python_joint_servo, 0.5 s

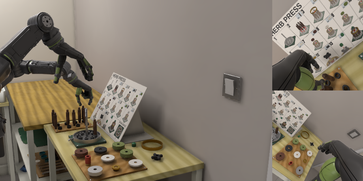R joints 14 127 33 100 -56 89 -152, 321 -330 370, 0 0 -100, 100 0 0, 96, tips 15 -12 123, 21 106 124, 4 106 125, -13 107 122, -28 104 102. L joints 114 42 -103 96 82 -65 48, 565 162 118, 0 0 -100, -99 17 0, 19, tips 15 -23 124, 15 -71 125, 6 -43 74, -10 -40 66, -22 -39 59. Torso joints 291. Base. Camera -76 -1425 614, 50 83 -24, 86 -52 0
right.servo_j([0.249, 2.217, 0.582, 1.743, -0.974, 1.556, -2.660])
right.gripper.move(0.096)
right.move_thumb(0.015, -0.012, 0.123)
right.move_index(0.021, 0.106, 0.124)
right.move_middle(0.004, 0.106, 0.125)
right.move_ring(-0.013, 0.107, 0.122)
right.move_little(-0.028, 0.104, 0.102)
left.servo_j([1.990, 0.728, -1.798, 1.670, 1.424, -1.135, 0.837])
left.gripper.move(0.019)
left.move_thumb(0.015, -0.023, 0.124)
left.move_index(0.015, -0.071, 0.125)
left.move_middle(0.006, -0.043, 0.074)
left.move_ring(-0.010, -0.040, 0.066)
left.move_little(-0.022, -0.039, 0.059)
torso.move(0.291)
base.move(0.000, 0.000, 0.000)

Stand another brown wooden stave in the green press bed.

left.servo_j([1.971, 0.732, -1.800, 1.677, 1.409, -1.119, 0.843])
left.gripper.move(0.013)
left.move_thumb(0.015, -0.028, 0.124)
left.move_index(0.015, -0.067, 0.125)
